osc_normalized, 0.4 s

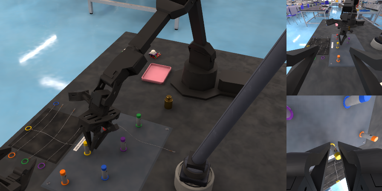R 293 -14 38, 19 36 -91, 21 90 39, 16. L 357 183 180, -9 -93 -34, -99 12 -6, 66. Camera -17 511 677, 23 -76 -61, -96 -30 0

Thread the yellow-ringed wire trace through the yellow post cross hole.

[0.000, 0.007, -0.001, 0.000, 0.000, 0.000, 0.98, 0.000, 0.000, 0.000, 0.000, 0.000, 0.000, -1.00]
